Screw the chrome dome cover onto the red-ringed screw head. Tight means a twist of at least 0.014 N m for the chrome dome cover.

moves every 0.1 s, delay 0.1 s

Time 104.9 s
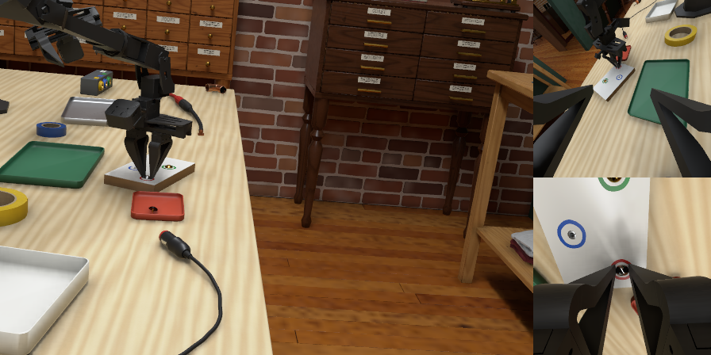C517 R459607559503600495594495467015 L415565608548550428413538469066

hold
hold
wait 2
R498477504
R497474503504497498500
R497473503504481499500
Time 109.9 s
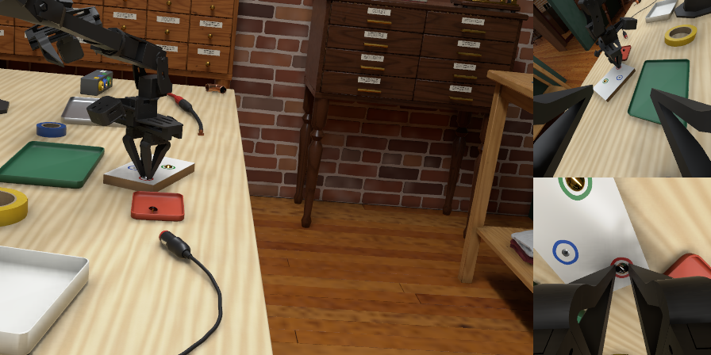C517 R458607559503600496578495438014 L415565608548550428413538469066

R502498501501528498500
R502498501502547498500
R503497500503561497500
R503497500503570497500
R503497499503574496500
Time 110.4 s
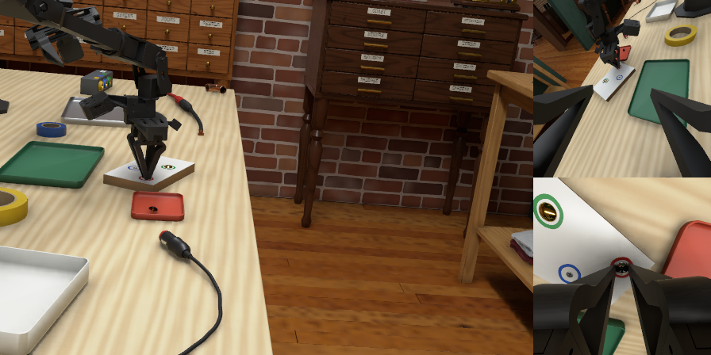C517 R458607559503600496526495403014 L415565608548550428413538469066

R503497499503575496500
R503497499503575496500
R502497499502575497500
R501497498502575497500
R501497498502575497500
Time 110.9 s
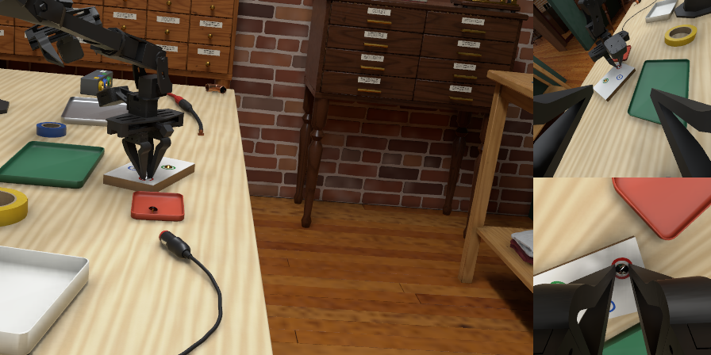C517 R459607559503600496427500431015 L415565608548550428413538469066

R501497499503575497500
R501497499503574497500
R501497499503574497500
R501497500503575497500
R501497500503575497500
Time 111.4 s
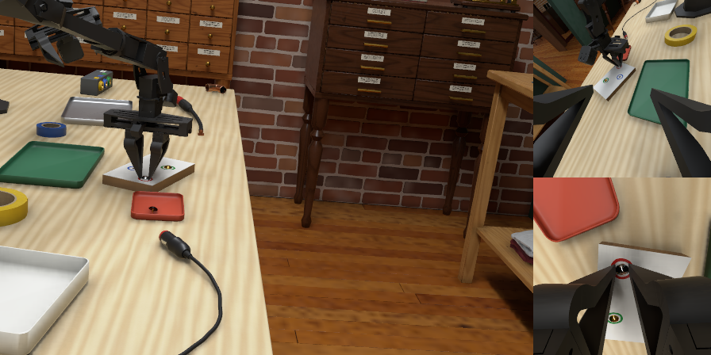C517 R459607559503600496402504520015 L415565608548550428413538469066

R501497500503575497500
R500497500503575497500
R500497500503575497500
R500497500503574497500
R500497501503574497500
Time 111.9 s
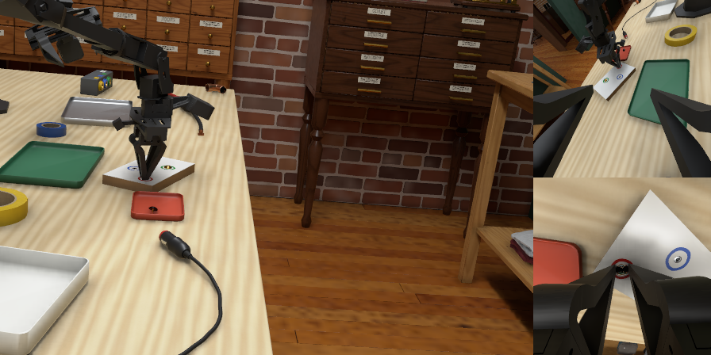C517 R459607558503600496481505598015 L415565608548550428413538469066

R499497501503574497500
R499497501503575497500
R499497501503575497500
R499497501503575497500
R500497501503575496500
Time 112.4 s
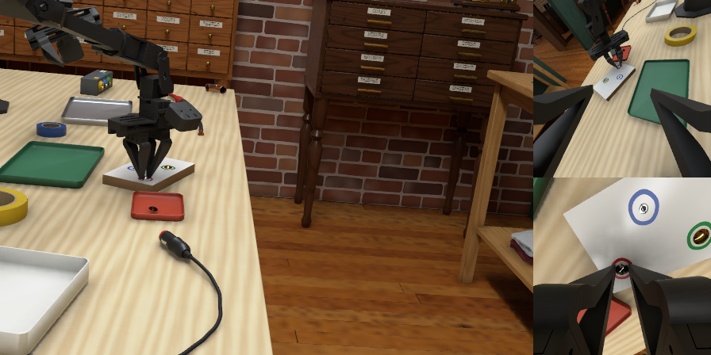C517 R459607558503600495577501564015 L415565608548550428413538469066

R500497502503574496500
R500497502503572496500
R500497502503560497500
R501496502503545497500
R501490503503527498500
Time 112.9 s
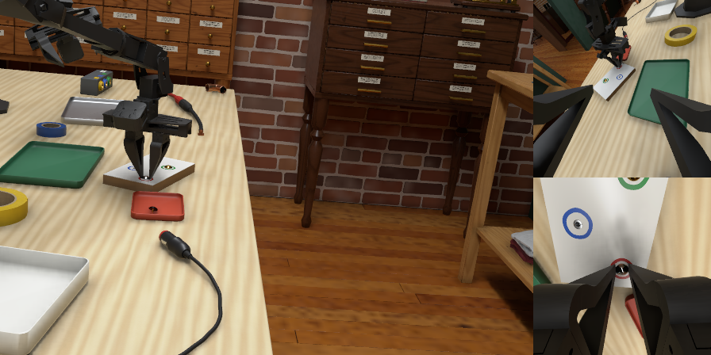C517 R459607558503600495597496476015 L415565608548550428413538469066

R501483504504514498510
R501482504
hold
hold
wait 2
R499478504
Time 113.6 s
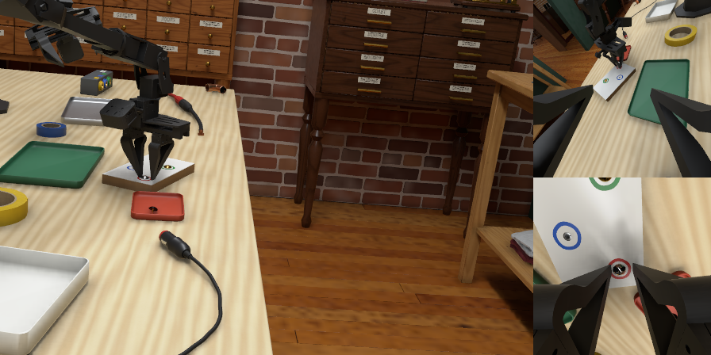C517 R459607558503600495593496464025 L415565608548550428413538469066

R497475503503497498500
R497474504503481498500
R498474504503461499500
R500474504502444499500
R501475504502434500500
R501476504502430500500
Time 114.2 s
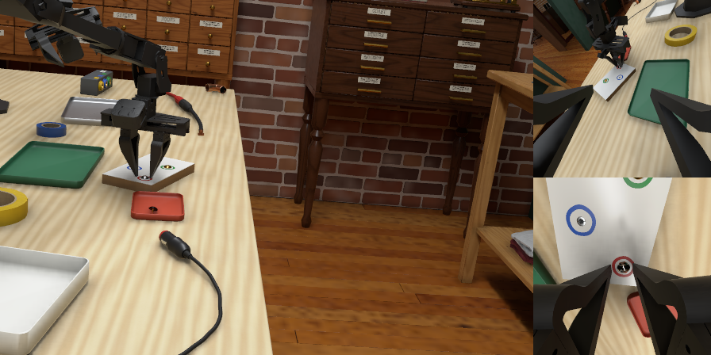C517 R458606558503600495600498507025 L415565608548550428413538469066

R501476504502428500500
R501476504502428500500
R501476504502428500500
R501476504502428500500
R501475504502428500500
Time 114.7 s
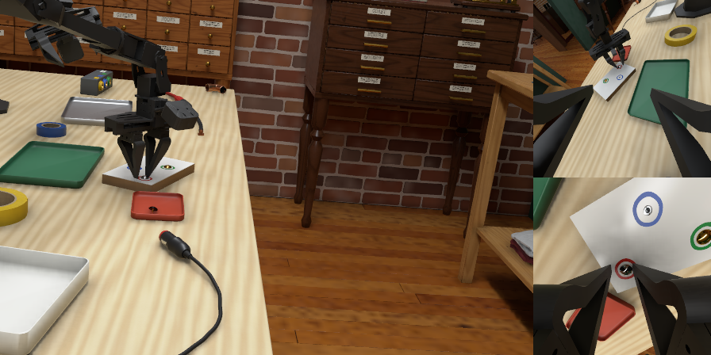C517 R458606558502600495546504589025 L415565608548550428413538469066

R501475505502427500500
R501476505502427500500
R501476504502427500500
R502476504502428500500
R502476504502428500500
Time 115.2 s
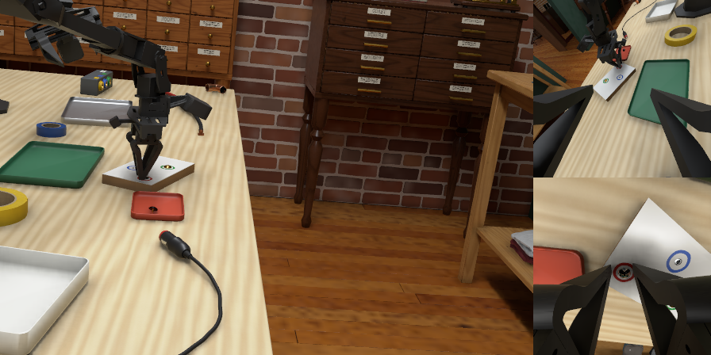C517 R458606558502600495447506584025 L415565608548550428413538469066

R502476505502428500500
R502475505502428500500
R502475504502427500500
R502476504502427500500
R502476504502428500500
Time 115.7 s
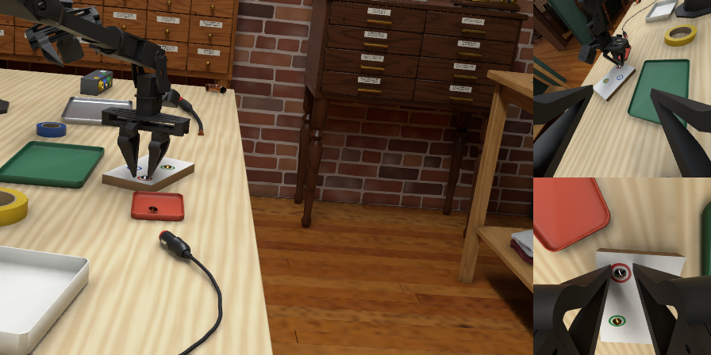C517 R457606558502600495400502497025 L415565608548550428413538469066

R502476504502428500500
R501476505502428500500
R501476505502428500500
R501476505502428500500
R501476505502427500500
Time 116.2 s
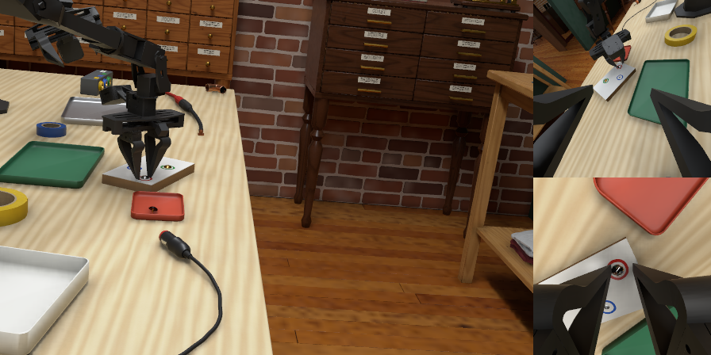C517 R457606558502600495451496413025 L415565608548550428413538469066

R501477505502427500500
R501476505502428500500
R502479505502429500500
R502490504501437501500
R503501503500448502500
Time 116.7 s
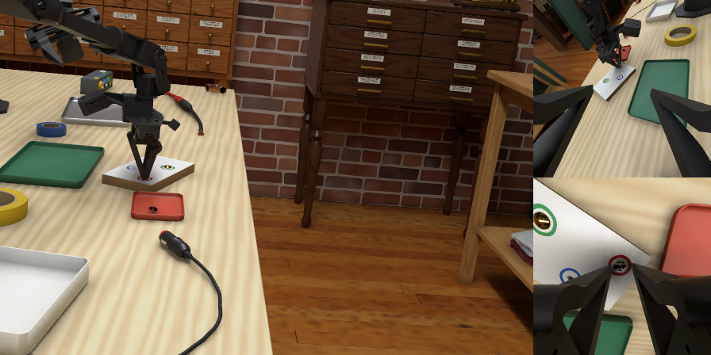C517 R457606558502600494550494414025 L415565608548550428413538469066

R503504502500467501500
R502504502
R502500502501494499500
R502498502501498499496
R502497502
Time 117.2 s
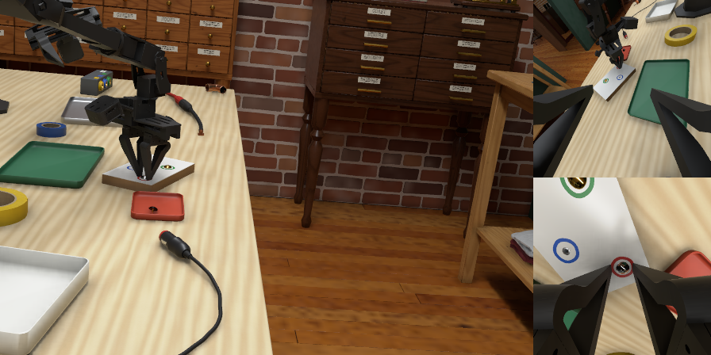C517 R458607558503600495578495438024 L415565608548550428413538469066

hold
R504497501501500499496
hold
R503497501501500499496
hold
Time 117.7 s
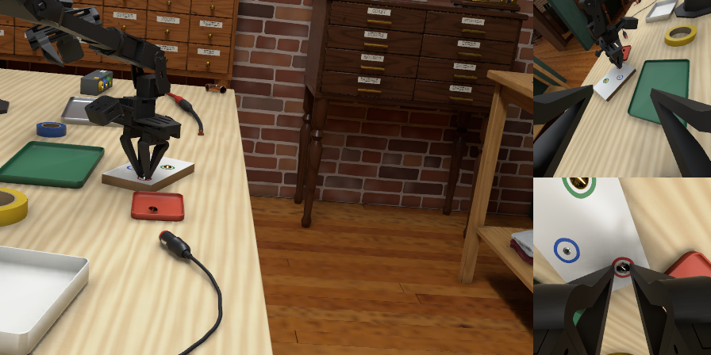C517 R458607558503600495578495438015 L415565608548550428413538469066

R502497501501500499497
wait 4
R502497501501513499500
R502497502502528498500
R502497501502547497500
R502497501503561497500
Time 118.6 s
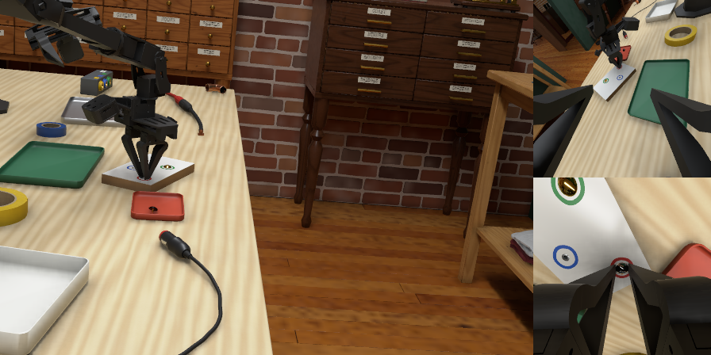C517 R458607559503600495561495421015 L415565608548550428413538469066

R503497501503570496500
R503497501503574496500
R503497500503575496500
R503497500503575496500
R503497500503575496500
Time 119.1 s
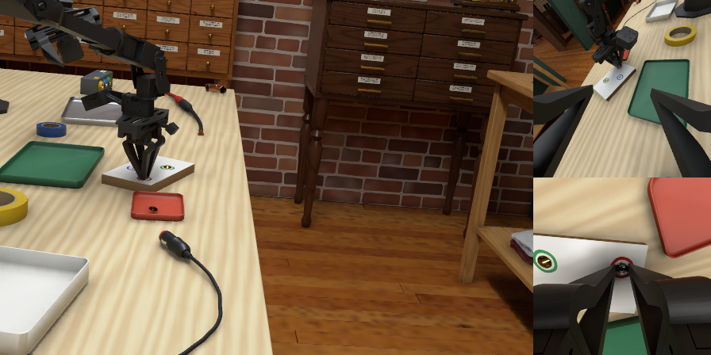C517 R458607559503600496463497407015 L415565608548550428413538469066

R503497499503575496500
R502497499503575497500
R501497499503575497500
R501497499503575497500
R500497499503575497500
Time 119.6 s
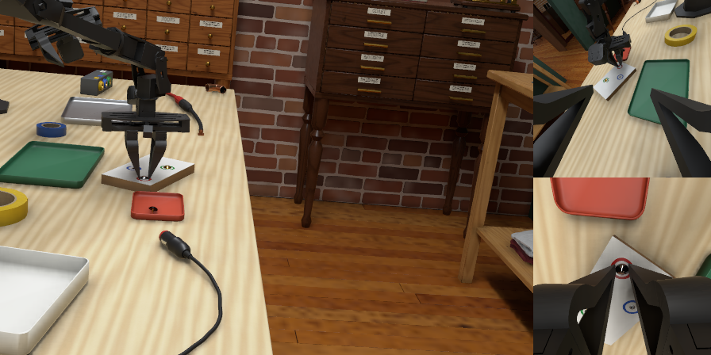C517 R458607559503600496403502477015 L415565608548550428413538469066

R500497499503574497500
R500497499503574497500
R500497500503575497500
R500497500503575497500
R500497500503575497500
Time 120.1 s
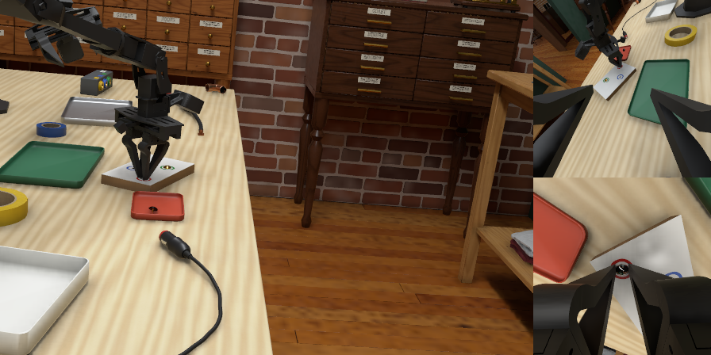C517 R458607558503600496434505575015 L415565608548550428413538469066

R500497501503574497500
R500497501503574497500
R500497501503575497500
R499497502503575497500
R499497502503575497500
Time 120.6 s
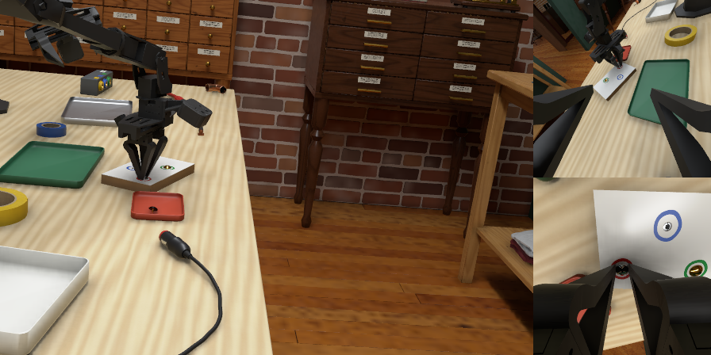C517 R458607558503600495544503590015 L415565608548550428413538469066

R499497502503575497500
R499497503503575496500
R499497503503574496500
R500497503503572496500
R500497503503560497500
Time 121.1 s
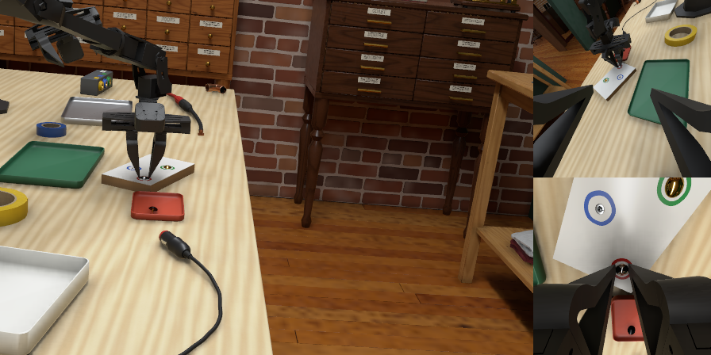C517 R458607558503600495599498515015 L415565608548550428413538469066

R500496503503545497500
R500490503503527498500
R500484504504513498510
R500482504504505498500
R500482504
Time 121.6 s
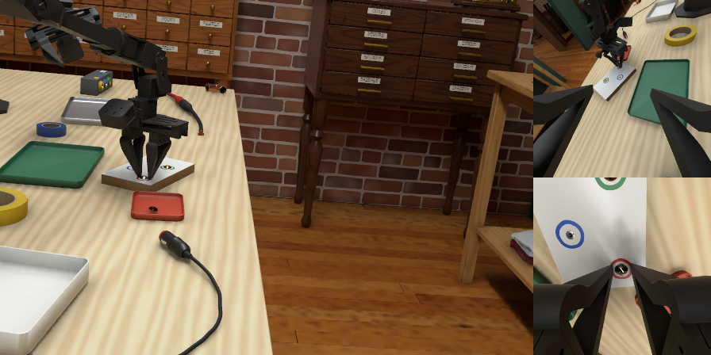C517 R458607558503600495594496465024 L415565608548550428413538469066

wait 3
R499483505
R499483507503497499500
R498483507502482499500
R498483507502463500500
R500484507501446500500
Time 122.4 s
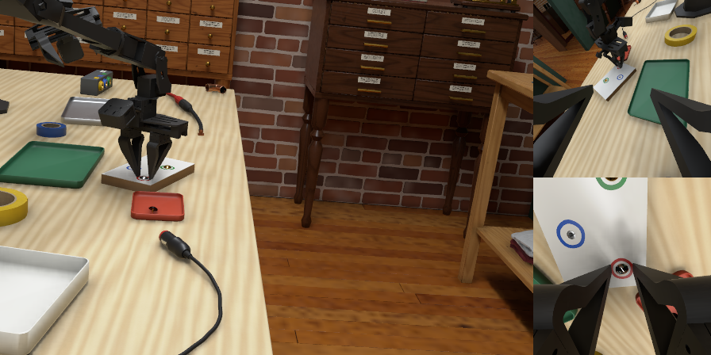C517 R458606558503600495596496474025 L415565608548550428413538469066

R502484506501437500500
R502484506501433501500
R503485505501432501500
R503485505501431501500
R503486505501431501500
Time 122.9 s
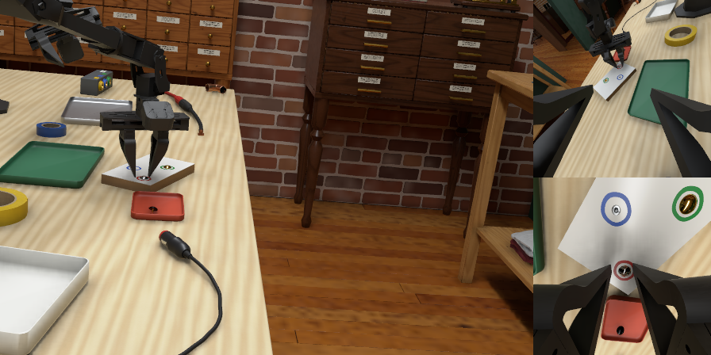C517 R457606559503600495586500551025 L415565608548550428413538469066

R503486505501431501500
R503485505501432500500
R503485505501432500500
R503485505501432500500
R503485505500431500500
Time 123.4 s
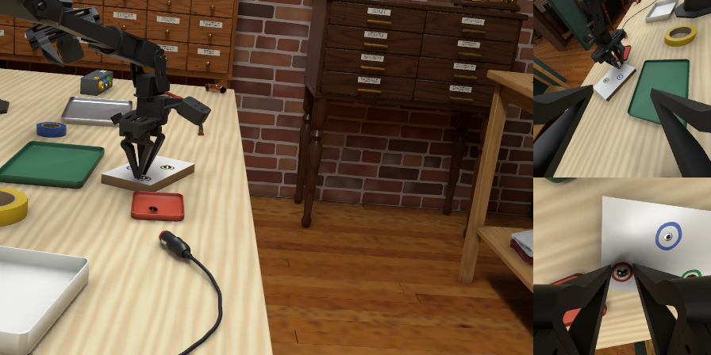C517 R457606559503600495505505600025 L415565608548550428413538469066

R503485505500431500500
R502485505500431500500
R502486505500431501500
R502486505501431501500
R502486505501431501500
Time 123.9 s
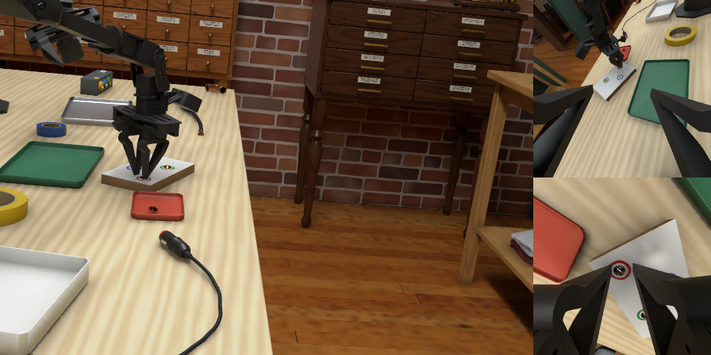C517 R457606559503600495414505551025 L415565608548550428413538469066

R502486505501431501500
R503488504500432501500
R503495502500440501500
R503503500500451502500
R502505500500468501500
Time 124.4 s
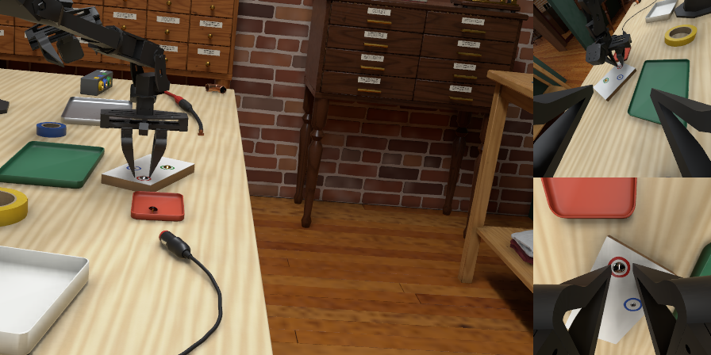C517 R457606559503600495406501467025 L415565608548550428413538469066

R502504499
R502499500
R502498500500499499495
R502497500
R502497500501500499495
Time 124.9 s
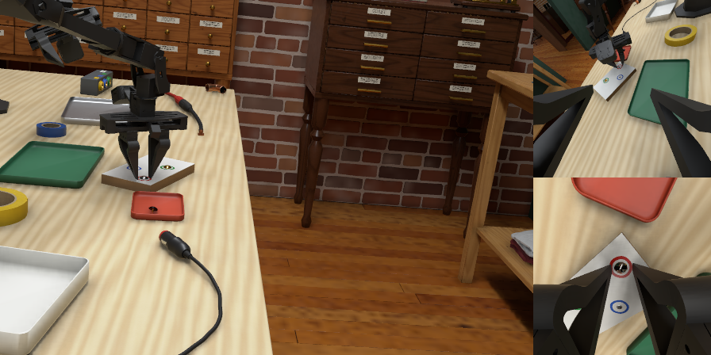C517 R457607559503600496418500443021 L415565608548550428413538469066

hold
R502497500501500499495
hold
R502497500501500500495
hold
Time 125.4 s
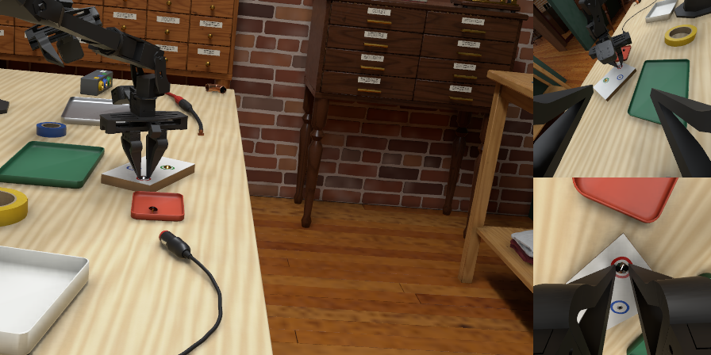C517 R458607559503600496418500442015 L415565608548550428413538469066

hold
hold
R502497500501511499500
R502497500501523498500
R502497500502539498500
R501497500502550498500
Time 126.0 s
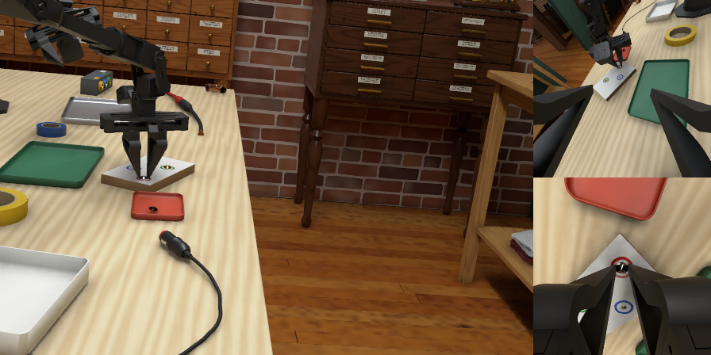C517 R458607559503600496408501460014 L415565608548550428413538469066

R501497499502556498500
R500497499502559498500
R500497499502560498500
R500497499502561498500
R500497500502561498500
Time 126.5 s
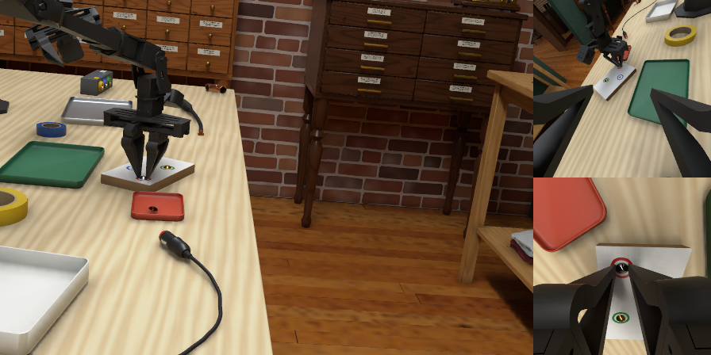C517 R458607559503600496409505541014 L415565608548550428413538469066

R499497500502561498500
R499497500502561498500
R499496501502561497500
R499496501503560497500
R498496501503560497500
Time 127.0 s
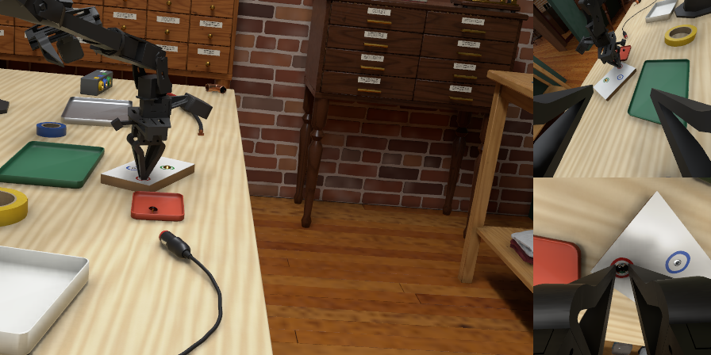C517 R458607559503600496473505596014 L415565608548550428413538469066

R498496502503560497500
R498496502503560497500
R498497502503560498500
R497497502503560497500
R498497503504560497500
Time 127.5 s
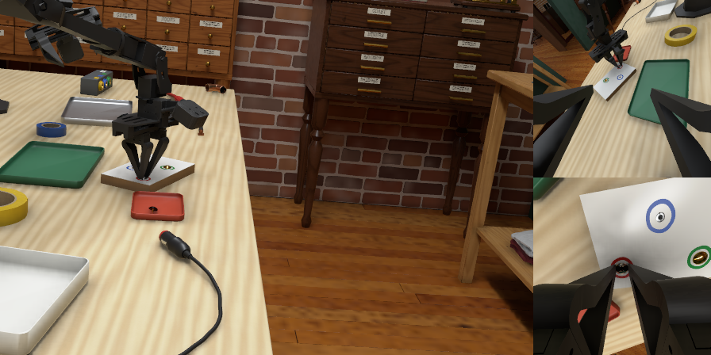C517 R458607558503600495556502583014 L415565608548550428413538469066

R498497504504560497500
R498497504504560497500
R499497504504561497500
R499497504504561497500
R499496503503558497500
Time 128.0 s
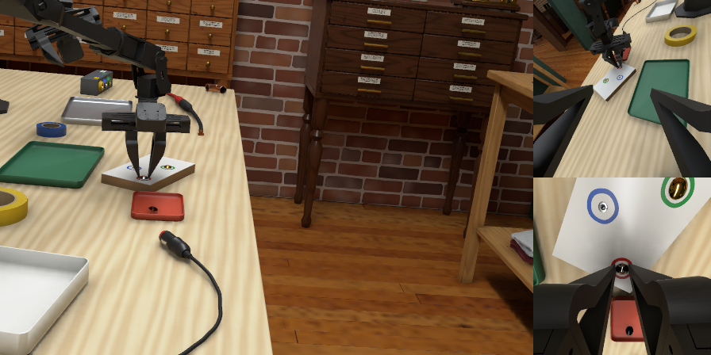C517 R458607558503600495598498520015 L415565608548550428413538469066

R500497502503547498500
R500497502502533498500
R500497502502519499500
R500496502
R500489504503504499500
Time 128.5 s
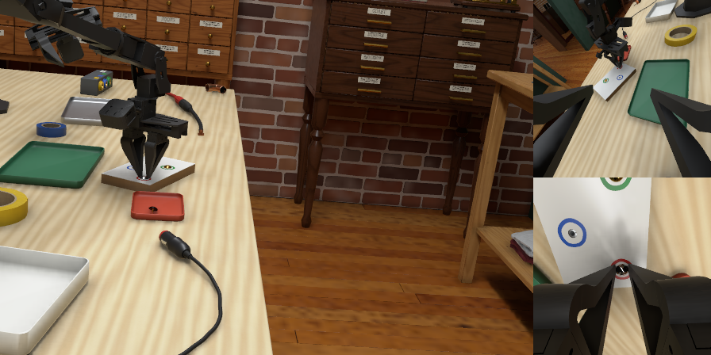C517 R458607559503600496594496466014 L415565608548550428413538469066

R500483505504502498510
R500481506
hold
hold
hold
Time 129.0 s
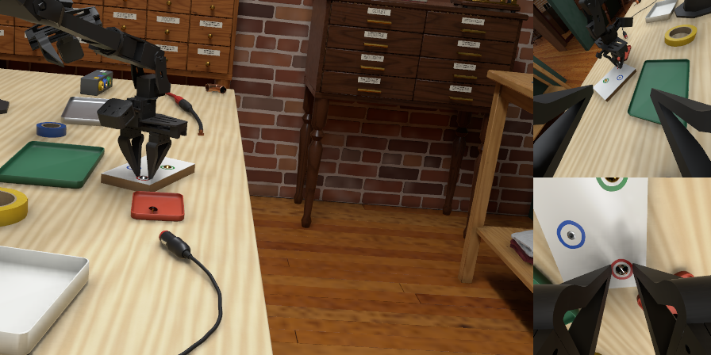C517 R458607559503600496594495465024 L415565608548550428413538469066

hold
R503476505504501498500
R505471505505499497500
R506470505504486498500
R506471506504470498500
R506471505503456498500
R505473505503448498500
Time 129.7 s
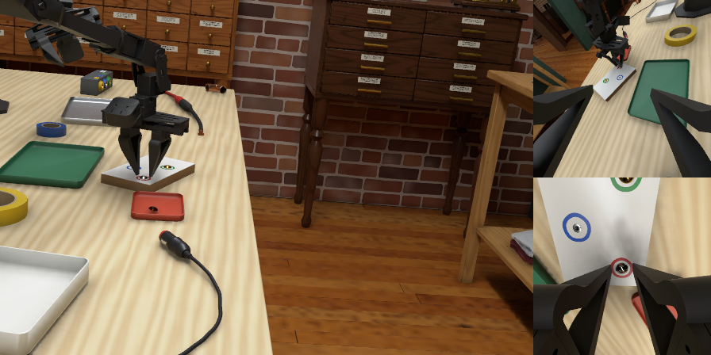C517 R458606559503600495600497491024 L415565608548550428413538469066

R504473505503444498500
R504476505503444499500
R503489502501449500500
R501503499500458501500
R501506498500473501500
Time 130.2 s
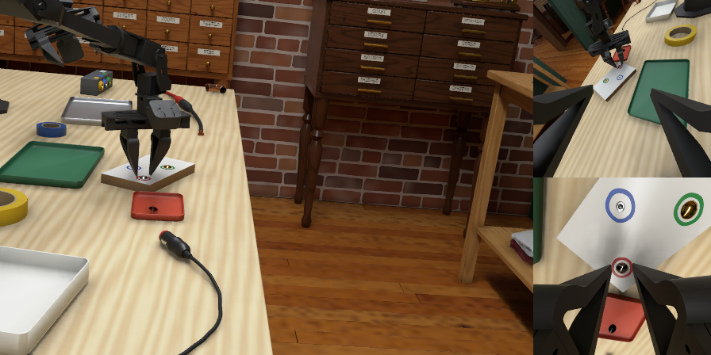C517 R458606559503600496579500561024 L415565608548550428413538469066

hold
R501500499
R500498500500499499495
hold
hold
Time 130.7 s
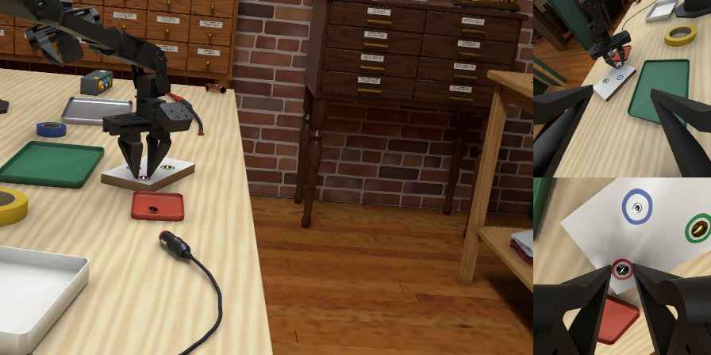C517 R458607559503600496572500570020 L415565608548550428413538469066

R500498500500500499495
hold
R500498500500500500495
hold
R500498500501500500495
